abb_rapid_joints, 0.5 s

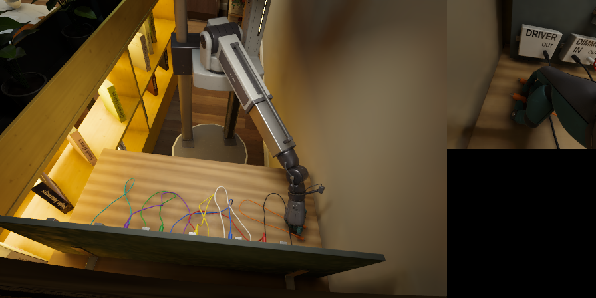R joints -22 72 193 -29 -32 81, 791 278 4, 24 40 -88, 86 -51 0, 8, tips 18 28 104, 18 67 105, 6 36 87, -8 31 78, -18 32 70. Torso joints 705. Base. Camera 1011 -161 899, -57 15 -81, 12 99 9
MoveAbsJ [-22.2,71.7,192.7,-28.8,-31.8,81.3], vmax, fine, tool0;
g_MoveTo 8.2;
Set_thumb [18.0,28.3,103.9];
Set_index [17.6,67.0,105.0];
Set_middle [6.3,35.9,86.9];
Set_ring [-8.2,31.5,78.1];
Set_little [-18.0,32.1,70.3];
Set_torso [705.0];
Set_base [0.0,0.0,0.0];

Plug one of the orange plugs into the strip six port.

MoveAbsJ [-22.3,71.0,196.7,-29.4,-31.3,82.1], vmax, fine, tool0;
g_MoveTo 8.1;
Set_thumb [18.1,28.2,103.9];
Set_index [17.1,67.4,105.6];
Set_middle [6.3,36.0,87.0];
Set_ring [-8.2,31.4,77.6];
Set_little [-17.8,32.7,70.3];
Set_base [0.1,0.0,0.0];
